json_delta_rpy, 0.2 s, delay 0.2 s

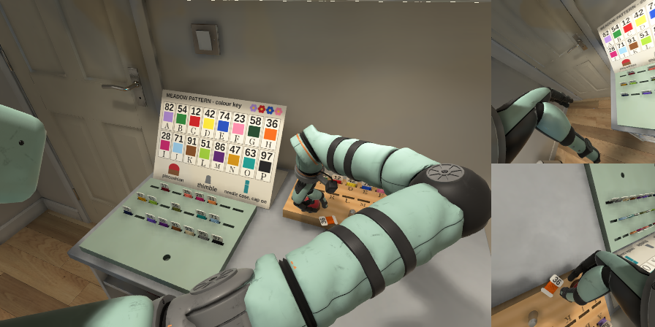R 438 -494 91, 1 -65 -76, 24 74 -63, 7, tips 13 25 104, 13 53 105, 5 36 62. L 447 123 344, 0 1 -100, -98 -19 0, 81, tips 13 10 103, 18 -89 104, 3 -90 105. Base. Camera -72 -242 639, 80 -12 -59, -18 -98 -5

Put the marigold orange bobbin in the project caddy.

{"right": {"position": {"x": -0.9, "y": 0.9, "z": -5.4}, "rotation": {"roll": -5.3, "pitch": 2.8, "yaw": 0.2}, "grip": 0.11}}
